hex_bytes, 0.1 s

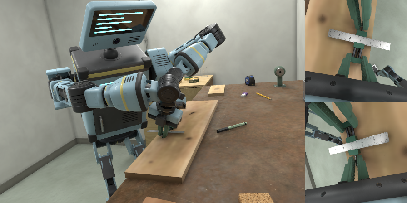R -8 332 841, -18 88 43, 85 36 -39, 9. L 24 335 922, -20 87 -45, -91 0 41, 25. Camera 370, -3 24 97, 99 14 0

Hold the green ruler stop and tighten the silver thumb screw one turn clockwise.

801801800800800800FFF7FF7FF7FF800800800FDE
